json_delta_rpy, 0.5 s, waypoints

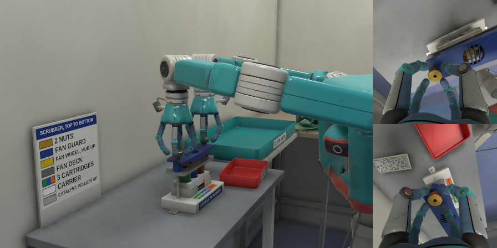R 486 -69 960, 0 0 -100, 4 100 0, 35, tips 0 -23 123, 26 0 123, 0 25 123, -25 0 123. L 551 84 962, 1 0 -100, -4 -100 0, 36, tips 0 25 123, 25 0 123, 0 -25 123, -24 0 123. Base. Camera 446 1161 1251, 7 -98 -20, -100 -7 -1

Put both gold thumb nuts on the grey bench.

{"right": {"position": {"x": -0.1, "y": -0.3, "z": 0.2}, "rotation": {"roll": 0.0, "pitch": 0.1, "yaw": 2.3}, "grip": 0.15, "thumb": {"thumb_x": 0.0, "thumb_y": 5.7, "thumb_z": 0.1}, "index": {"index_x": -7.2, "index_y": 0.0, "index_z": 0.0}, "middle": {"middle_x": 0.0, "middle_y": -8.7, "middle_z": 0.1}, "ring": {"ring_x": 9.0, "ring_y": 0.0, "ring_z": 0.1}}, "left": {"position": {"x": -0.2, "y": -0.4, "z": -0.3}, "rotation": {"roll": 0.0, "pitch": 0.1, "yaw": 2.0}, "grip": 0.17, "thumb": {"thumb_x": 0.0, "thumb_y": -7.5, "thumb_z": 0.0}, "index": {"index_x": -9.0, "index_y": 0.0, "index_z": 0.1}, "middle": {"middle_x": 0.0, "middle_y": 9.0, "middle_z": 0.1}, "ring": {"ring_x": 9.9, "ring_y": 0.0, "ring_z": 0.1}}, "base": {"forward": -0.1, "left": 0.0, "turn_left": 0.0}}
